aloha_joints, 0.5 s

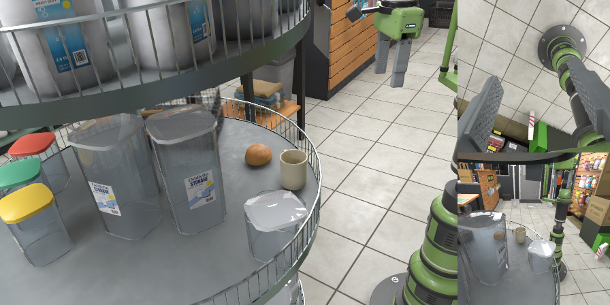R joints -15 8 105 -20 76 -4, 332 95 389, 4 4 -100, -4 -100 -4, 71. Camera 700 801 716, -3 -84 -54, -99 10 -10
[-0.261, 0.139, 1.828, -0.341, 1.323, -0.078, 0.68]

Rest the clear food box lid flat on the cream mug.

[-0.256, 0.161, 2.030, -0.016, 0.750, 0.218, 0.21]
